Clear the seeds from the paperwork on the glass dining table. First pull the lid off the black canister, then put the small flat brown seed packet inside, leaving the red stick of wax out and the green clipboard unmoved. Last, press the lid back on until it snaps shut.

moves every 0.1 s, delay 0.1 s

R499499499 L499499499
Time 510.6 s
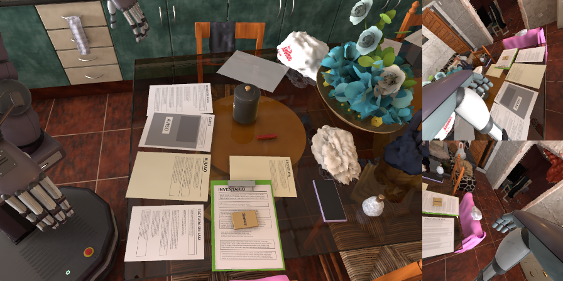C550 R414637330500600500580500440114t515476637i521609641m504609641r487610636l472611618e299580334 L424640495500600500420500560114t515524637i521391641m504391641r487390636l472389618e321588479

Lm500502500
Li498500500m500520499r500512501l500503502
Li496500500m500553482r501549491l498528508
Li495500500m502565459r502571464l501567494
Li496500500m503548444r504559438l505575460
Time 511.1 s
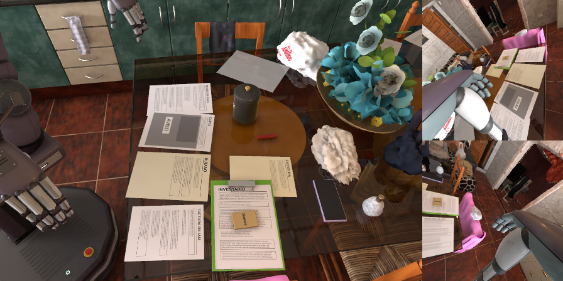C550 R415636330500600500580500440114t515476637i521609641m504609641r487610636l472611618e299580334 L424640495500600500420500560099t515524637i518391641m504431631r488425633l471408625e321588479

Lr502528451l507545439
Lr502505472l503511454
Lm500501495r500500491l502497480
Lr500500495l501499495
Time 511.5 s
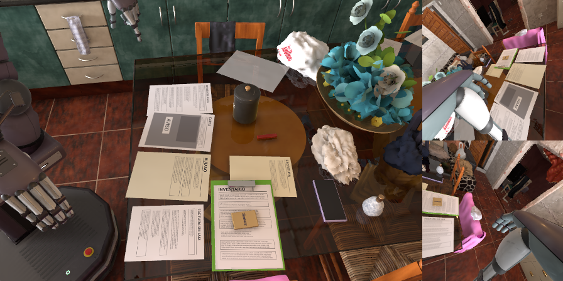C550 R415636330500600500580500440114t515476637i521609641m504609641r487610636l472611618e299580334 L424640495500600500420500560082t515525637i515391641m507464581r491468573l477469566e321588479

L501500500500499500500r500500498l501500498
L504502500500498500500
L511506499499496500500
L519509498498493500500
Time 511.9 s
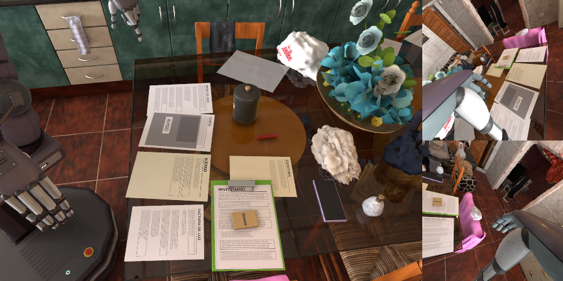C550 R415636330500600500580500440114t515476637i521609641m504609641r487610636l472611618e299580334 L425641495500600500419500559082t515525637i515391641m507465580r491468570l478469563e322588479

L529514497497490500500
L538518497497487499500
L547523497497483499500
L553526496496481499500
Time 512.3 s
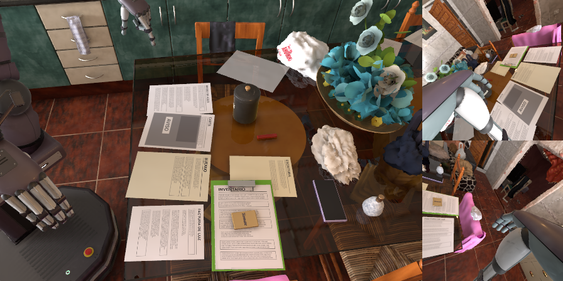C550 R415636330500600500580500440114t515476637i521609641m504609641r487610636l472611618e299580334 L436646494500600496413502549082t515525637i515391641m507465580r491468570l478469563e329586477

L557528496496480500500
L559529496495479500500
L560530496496478499500
L560530496496478499500
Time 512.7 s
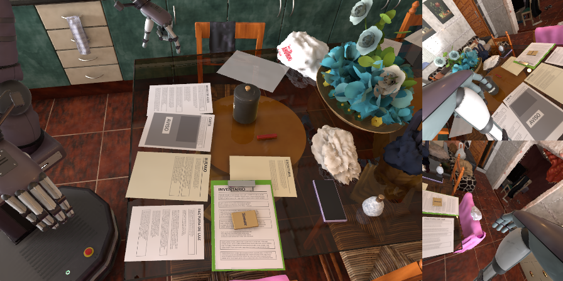C550 R415637330500600500580500440114t515476637i521609641m504609641r487610636l472611618e299580334 L456656493500600490404503526082t515525637i515391641m507465580r491468570l478469563e348583471

L560529497496479499500
L560529497496479499500
L560530497496479499500
L559531497495479499500
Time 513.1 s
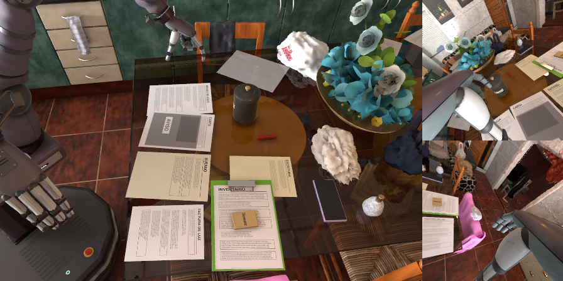C550 R415637330500600500580500440114t515476637i521609641m504609641r487610636l472611618e299580334 L480668491504599485400503498082t515525637i515391641m507465580r491468570l478469563e381588452

L559531497495478499500
L559531496495478499500
L559530495495478499500
L559530495495479499500
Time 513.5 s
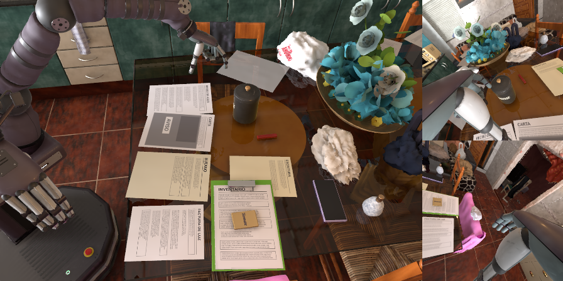C550 R415637330500600500580500440114t515476637i521609641m504609641r487610636l472611618e299580334 L498678490507598482403503475082t515525637i515391641m507465580r491468570l478469563e396598446

L556528496495480499500
L552527496496481499500
L545523497496483499500
L537518497497486499500
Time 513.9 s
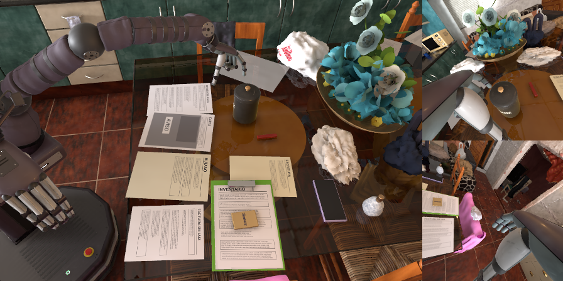C550 R415637330500600500580500440114t515476637i521609641m504609641r487610636l472611618e299580334 L520689489512597478413500452082t515525637i515391641m507465580r491468570l478469563e414621441

L528513498498489499500
L519509498499493499500
L510505499499496499500
L504501500
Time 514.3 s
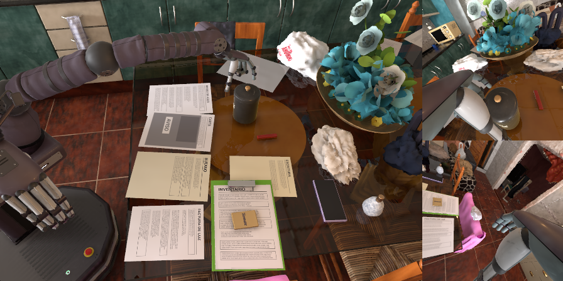C550 R415637330500600500580500440114t515476637i521609641m504609641r487610636l472611618e299580334 L528693488515596478418500443082t515525637i515391641m507465580r491468570l478469563e419632441

L500499500500499499500
L499498499
R498500500
hold
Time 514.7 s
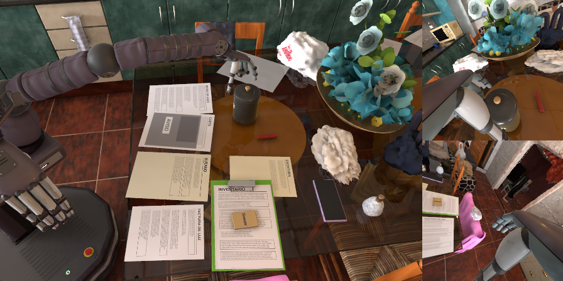C550 R415637330500600500580500440114t515476637i521609641m504609641r487610636l472611618e299580334 L529693488516596478418500442082t515525637i515391641m507465580r491468570l478469563e419632441

hold
hold
L498498500
L497497500
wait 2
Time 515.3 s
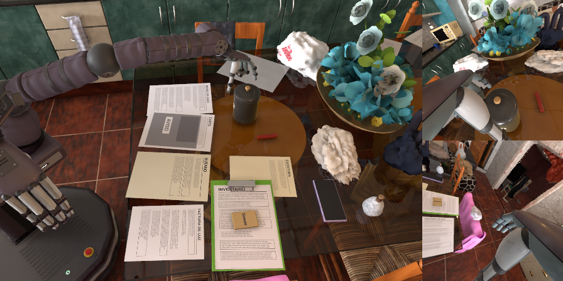C550 R415637330500600500580500440114t515476637i521609641m504609641r487610636l472611618e299580334 L529693488516596478418500442082t515525637i515391641m507465580r491468570l478469563e419632441

hold
L499501501499498499500
L501505502498495498500
L505511505496490496500
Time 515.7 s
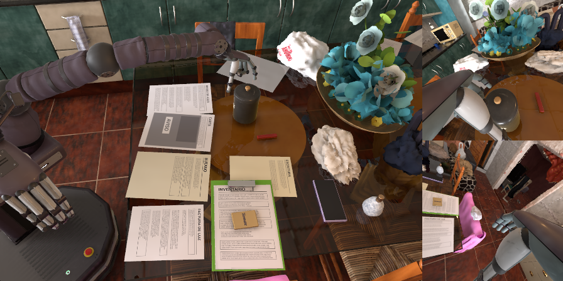C550 R415637330500600500580500440114t515476637i521609641m504609641r487610636l472611618e299580334 L529693489517596477420500440082t515525637i515391641m507465580r491468570l478469563e419632441

L508517507494485495500
L510521508494483494500
L510524507494484495500
L507523505496488496500
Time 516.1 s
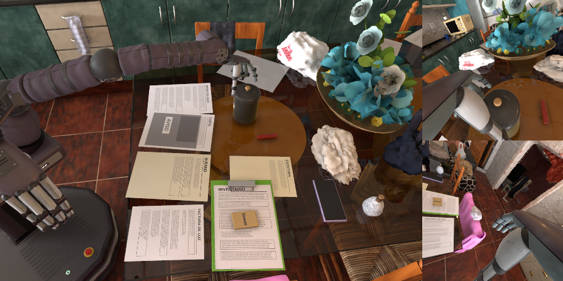C550 R415637330500600500580500440114t515476637i521609641m504609641r487610636l472611618e299580334 L533700491527593475432500427082t515525637i515391641m507465580r491468570l478469563e421638440

L505521503497492497500
L502515500
L500509500
hold
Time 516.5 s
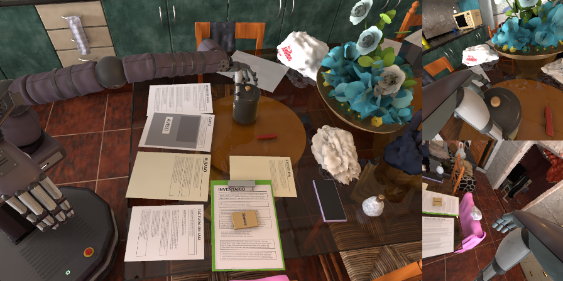C550 R415637330500600500580500440114t515476637i521609641m504609641r487610636l472611618e299580334 L535707492531591474437500422082t515525637i515391641m507465580r491468570l478469563e422643440

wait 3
Lt500496502i500505500
hold
Li500505500
Lt500501500i500505500
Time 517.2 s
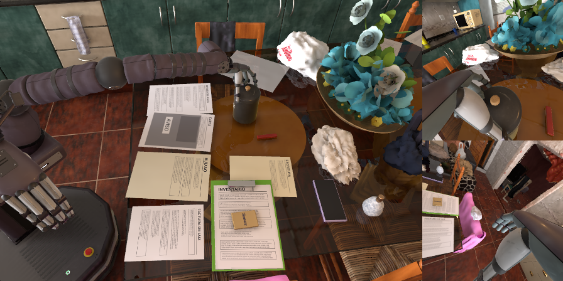C550 R415637330500600500580500440114t515476637i521609641m504609641r487610636l472611618e299580334 L535707492531591474437500422077t515522638i515396640m507465580r491468570l478469563e423643440

Li500505500
Lt500494502i500507501m500500499
Lt500478506i500520502m500500496r500499497l500499497
Lt500464507i501534499r500500496l500500497
Lt500461507i501538498m500500496r500500496l500500497
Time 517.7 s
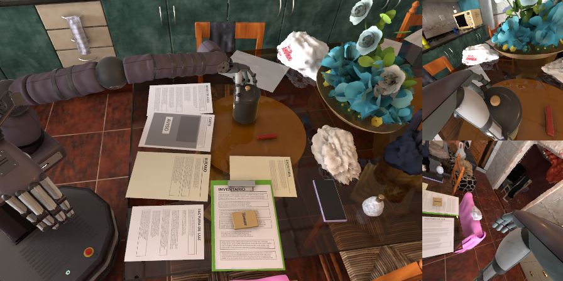C550 R415637330500600500580500440114t515476637i521609641m504609641r487610636l472611618e299580334 L535707492531591474437500422075t515522638i515398641m507465579r491468570l478468562e423643440

Lt500461506i502542496m500500496r500500496l500499497
Lm500500496r500499496l500499497
L498498499m500500496l500499497
L498494499m500500496r500499497l500499497
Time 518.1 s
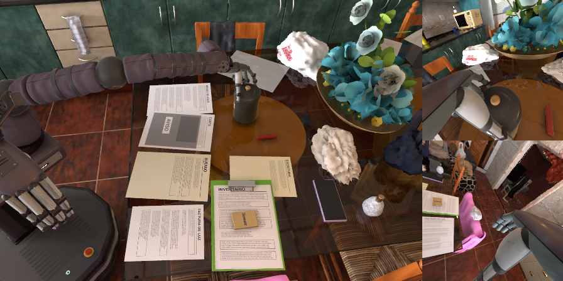C550 R415637330500600500580500440114t515476637i521609641m504609641r487610636l472611618e299580334 L535707492531591474437500422072t515519639i515398641m507465573r491467563l478467557e422643440

L499489499
L499481500m500499496r500499497l500499497
L499474500
L498469500m500499497r500499497l499499498
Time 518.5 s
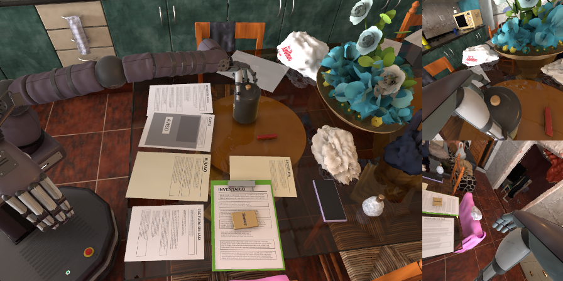C550 R415637330500600500580500440114t515476637i521609641m504609641r487610636l472611618e299580334 L535703491531591474437500422073t515519639i515398641m507464568r491466560l478466554e422640440

L498468500
L498473500m500499499r500498499l499499499
L499480500
L499486500
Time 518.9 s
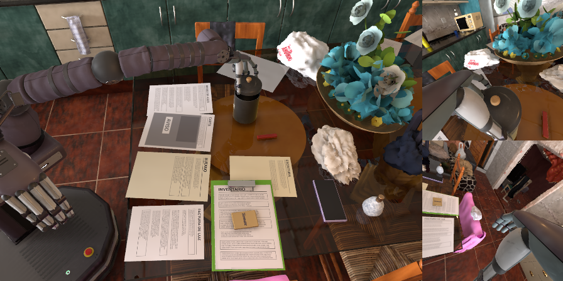C550 R415637330500600500580500440114t515476637i521609641m504609641r487610636l472611618e299580334 L535695492531591474437500422073t515519639i515398641m507463566r491465558l477465552e421637440

hold
hold
hold
hold
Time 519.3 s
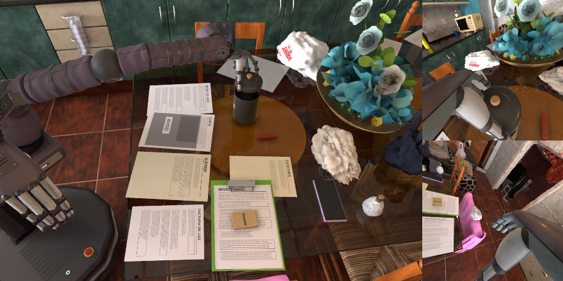C550 R415637330500600500580500440114t515476637i521609641m504609641r487610636l472611618e299580334 L535692492531591474437500422073t515519639i515398641m507463566r491463558l477465552e421637441

L497499494
L495500488500501500500e499497488
L493502476500503500500
L491503466500504500500
L488505454500504500500
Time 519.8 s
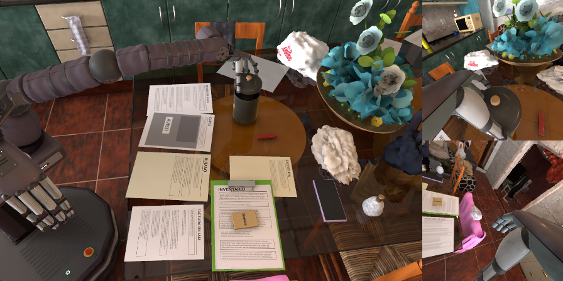C550 R415637330500600500580500440114t515476637i521609641m504609641r487610636l472611618e299581334 L534692488531591474436500423073t515519639i515398641m507463566r491463558l477465552e420635437

L486507446500505500500
L485512445500505500500
L487519450500504500500
L489530461500503500500
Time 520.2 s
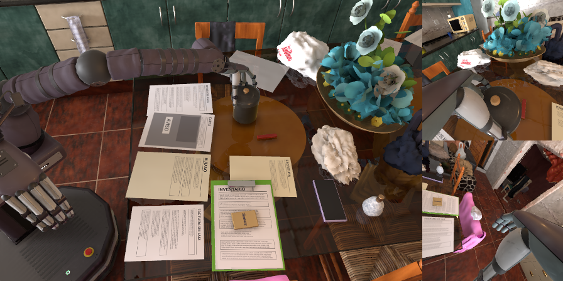C550 R415637330500600500580500440114t515476637i521609641m504609641r487610636l472611618e299581334 L530695471530591472432500427073t515519639i515398641m507463566r491463558l477465552e417627425

L492540470500502500500t501463505
L494550480
L495556486500501500500e509525492
L496558492
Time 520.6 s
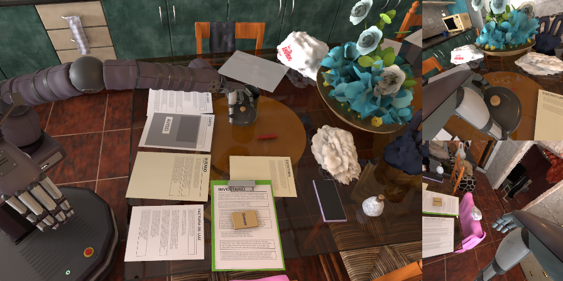C550 R415637330500600500580500440114t515476637i521609641m504609641r487610636l472611618e299581334 L528708459529591471430500429074t515519639i515399641m507463566r491463558l477465552e416628418

L496555494
L497548496
L498540497
L498529499
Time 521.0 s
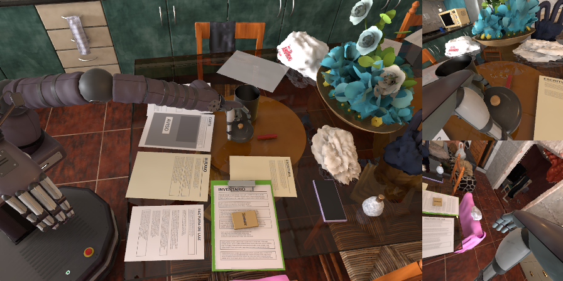C550 R415637330500600500580500440114t515476637i521609641m504609641r487610636l472611618e299580334 L527728457529591471429500429074t515519639i515399641m507463566r491463558l477465552e419637417

L499520499
L499511500
L499506500t501472506i500532499
Lt500491503i500511501
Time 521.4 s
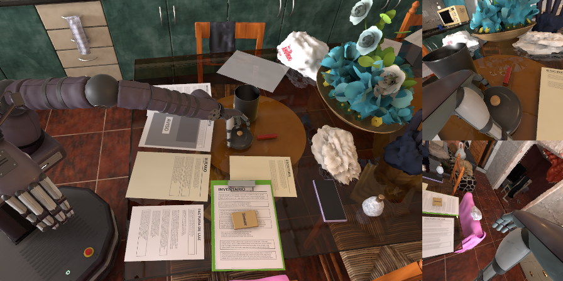C550 R415637330500600500580500440114t515476637i521609641m504609641r487610636l472611618e299580334 L527737456529591471429500429074t515519639i515399641m507463566r491463558l477465552e421643418

Lt500501500i500499500
Lt500502499i501497500
Lt499503499i500495500
Lt500503499i500493500m500502506r500502505l501502504
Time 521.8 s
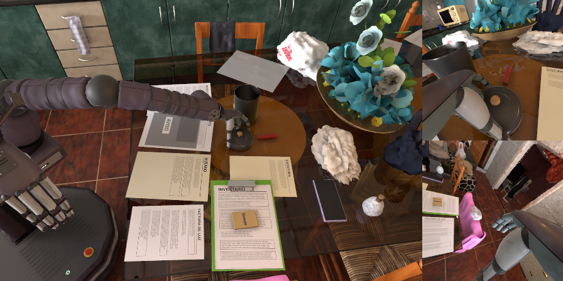C550 R415637330500600500580500440114t515476637i521609641m504609641r487610636l472611618e299580334 L527737456529591471429500429078t515522638i515396641m507463566r491463558l477465552e421643419

Li500493500m500501507r500502506l501502505
Lm500501507r500502506l501502505
Lm500500507r500502506l500501506
Li499500500m500501507r500502506l500501505
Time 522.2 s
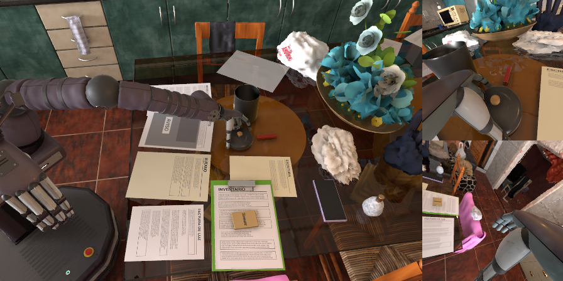C550 R415637330500600500580500440114t515476637i521609641m504609641r487610636l472611618e299580334 L527738456529591471429500429084t515525637i516388641m507464573r491466564l478467557e421643418

Ll500501504
Li499501500
Lm500500501
Li500502500
hold
L498496499i500502500
L498491499
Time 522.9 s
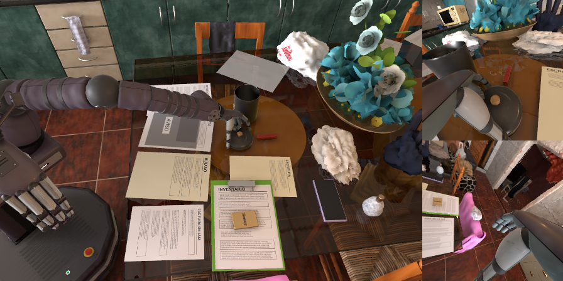C550 R415637330500600500580500440114t515476637i521609641m504609641r487610636l472611618e299580334 L527737456529591471429500429083t515525637i515390641m507465580r491468570l478468562e421643418

L498485498500501500500
L499479497501502500500
L499476493502505499500t500490503i500512500
L499474488504508498500t500488502
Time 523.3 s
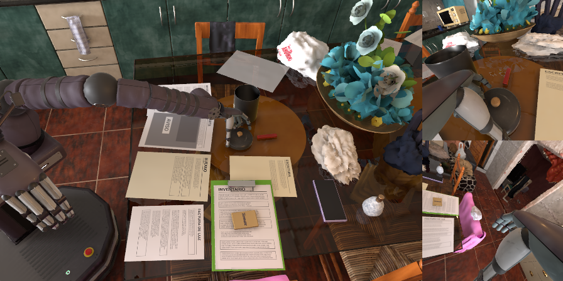C550 R415637330500600500580500440114t515476637i521609641m504609641r487610636l472611618e299580334 L527733456528592471428500430082t515525637i515391641m507465580r491468570l478468562e420639418

L499477483505511498500t499486502i500512500
L499483477506515498500t500489501i500510500
L499490473507518497500i500505500
L499494470508520496500t500498498i500504500
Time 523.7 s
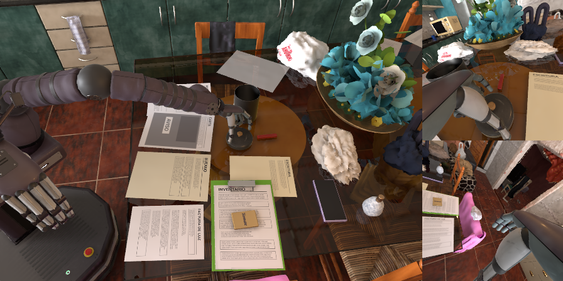C550 R415637330500600500580500440114t515476637i521609641m504609641r487610636l472611618e299580334 L527726450527592473421505439059t515510642i515406641m507465580r491468570l478468562e418633418

L498497469509521496500t500502498
L498497467509521497500t500498501i500511500m500500499r500500499l500500499
L498498468509521497500t500498500i500501500m500500501r500500501l500500501
L499497467508521496500t500491500i500508499m500500499r500500499l500500499
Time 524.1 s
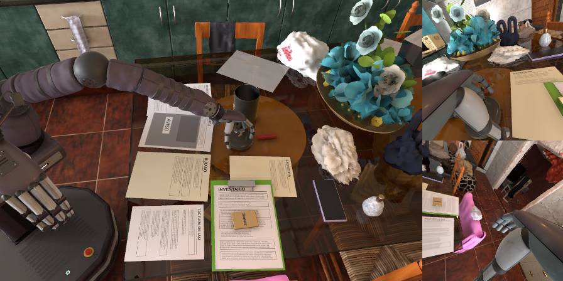C550 R415637330500600500580500440114t515476637i521609641m504609641r487610636l472611618e299580334 L526726440524594476409514461054t515508640i515412641m507465580r491468570l478468562e417627424

L499497468508521496500t500500499i500495500m500500501r500500501l500500501
L499497467508521496500
L499498467509522496500
L498498467509522496500
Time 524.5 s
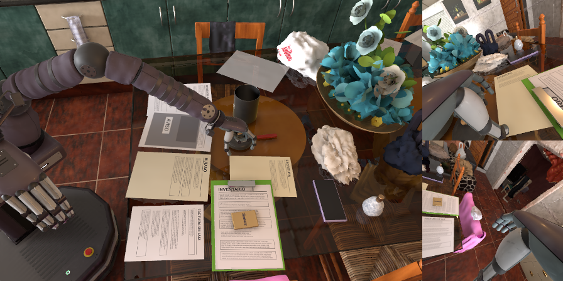C550 R415637330500600500580500440114t515476637i521609641m504609641r487610636l472611618e299580334 L526725428523596481403521490052t515505640i515411641m507465580r491468570l478468563e416624432

L498498468508521496500
L498498468508521497500
L498498468508521497500
L498498467509521497500
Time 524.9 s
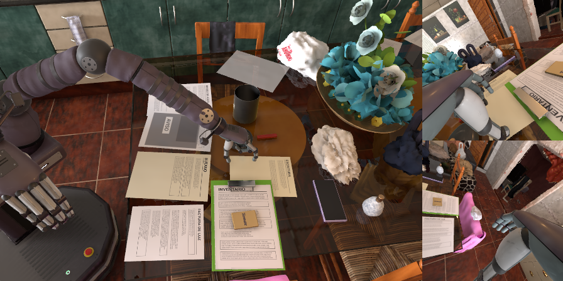C550 R415637330500600500580500440114t515476637i521609641m504609641r487610636l472611618e299580334 L526725417522596486405524518053t515506640i515411641m507465580r491468570l478468563e417625436

L498498468509521496500
L498499468508521496500
L498499468508521496500e504510495
L498498467508521496500
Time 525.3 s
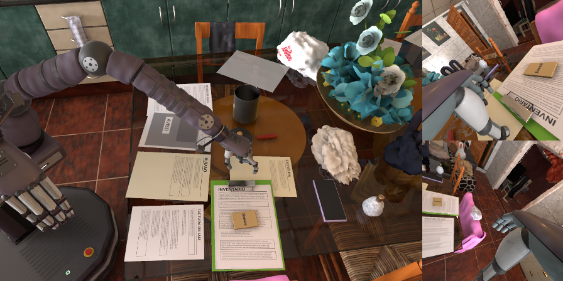C550 R415637330500600500580500440114t515476637i521609641m504609641r487610636l472611618e299580334 L526725407523597490412525541053t515506640i515411641m507465580r491468570l478468563e417627436

L498498467509521496500
L498498467509521497500
L498498468509521497500
L498498468508521497500
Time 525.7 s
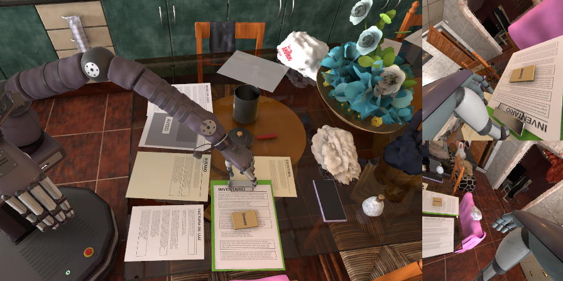C550 R415637330500600500580500440114t515476637i521609641m504609641r487610636l472611618e299580334 L526725395525597495429522567053t515506640i515411641m507465580r491468570l478468563e419631431

L497499468508521496500
L497499468508521496500
L497499467509521496500
L498498468509521497500
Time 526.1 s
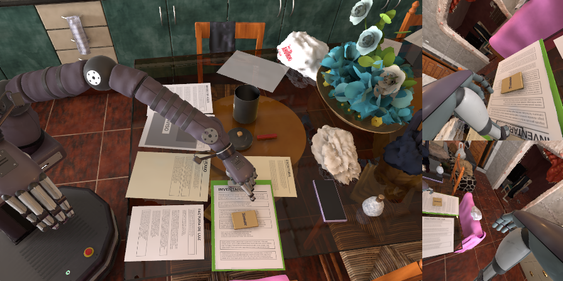C550 R415637330500600500580500440114t515476637i521609641m504609641r487610636l472611618e299580334 L526725385528596497446518582053t515506640i515411641m507465580r491468570l478468563e420635428

L498498468509521497500
L498498470508521497500
L497499472507519497500
L497499477506516497500
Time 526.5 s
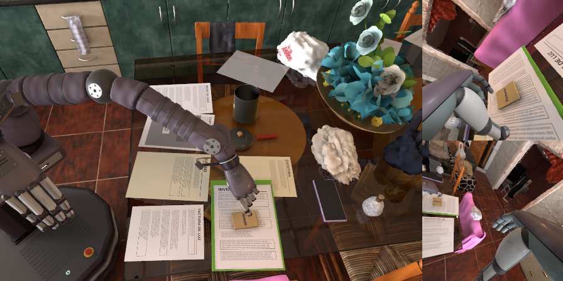C550 R415637330500600500580500440114t515476637i521609641m504609641r487610636l472611618e299580334 L526725374531595500470509595053t515506640i515411641m507465580r491468570l478468563e421642421

L497499482505512497500
L498498487504508498500
L498498493
L498499496501502500500
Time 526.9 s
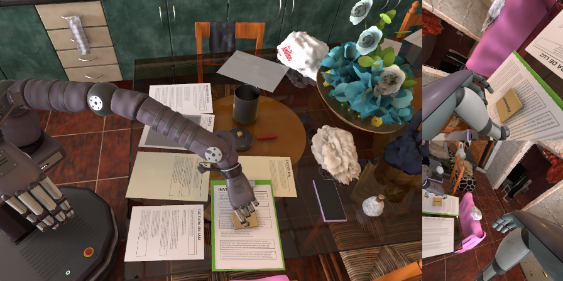C550 R415637330500600500580500440114t515476637i521609641m504609641r487610636l472611618e299580334 L526725367534594501486504599053t515506640i515411641m507465580r491468570l478468563e422648416

hold
hold
hold
hold
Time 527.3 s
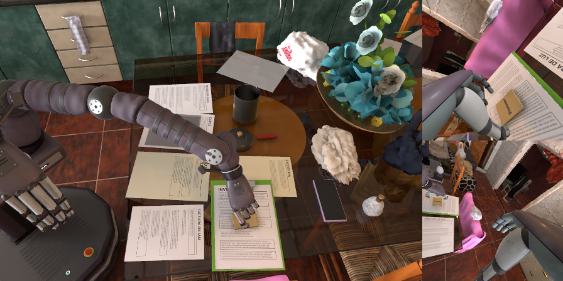C550 R415637330500600500580500440114t515476637i521609641m504609641r487610636l472611618e299580334 L526725366534594502488503599053t515506640i515411641m507465580r491468570l478468563e422650414

L497503499t500498500i500503500m500500499
L495508497500501499500t500488501i501513499m500500497r500500498l500500498
L492516495t500496500i500505500m500500499r500500499l500500499
L491520494500502499500t501485500i501515498m500500498r500500497l500500498
L492521495t500504499i500494500m500500502r500500501l500500501
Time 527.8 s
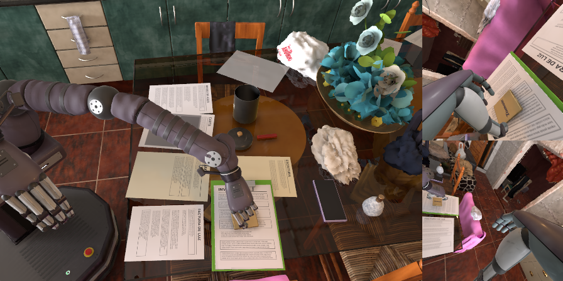C550 R415637330500600500580500440114t515476637i521609641m504609641r487610636l472611618e299580334 L525728365534594501488503599041t515498640i515420640m507465578r491468569l478468562e422650415

L494518497
L496512499
hold
L498502500
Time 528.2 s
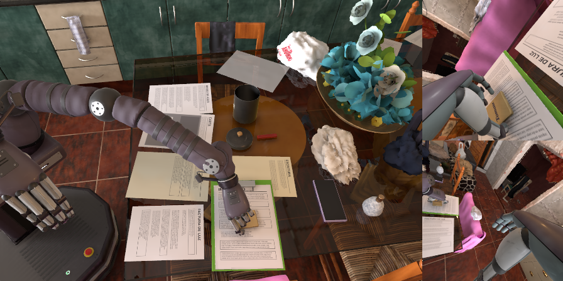C550 R415637330500600500580500440114t515476637i521609641m504609641r487610636l472611618e299580334 L523735364535594501490503599047t515501640i515414640m507465580r491468570l478468562e422652415

L498500500
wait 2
L498498500
Lt500495500i499505500
L499497500i500505500
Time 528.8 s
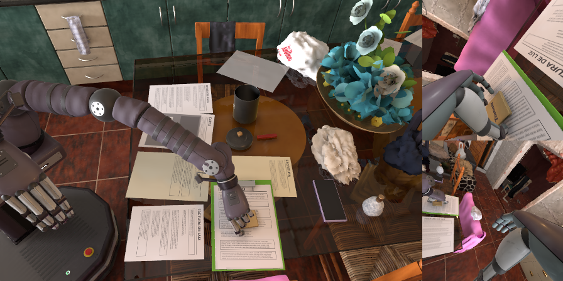C550 R415637330500600500580500440114t515476637i521609641m504609641r487610636l472611618e299580334 L523735364535594501490503599047t515502639i515414640m507465580r491468570l478468562e422652415

Li500505500
Lt500497500i500505500
Li500505500
Lt500498500i500505500
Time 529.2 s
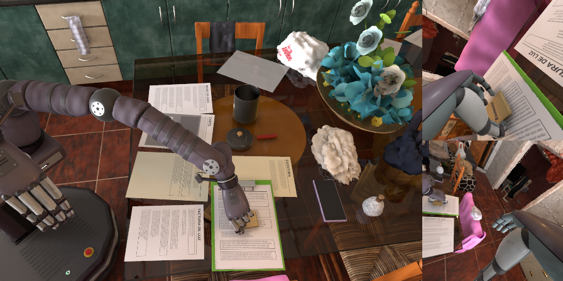C550 R415637330500600500580500440114t515476637i521609641m504609641r487610636l472611618e299580334 L523735364535594501490503599038t515496639i515421640m507465580r491468570l478468562e422652415

Lt500498500i500505500
Lt500498500i500504500
Lt501497500i500505500
Lt501496500i500505500
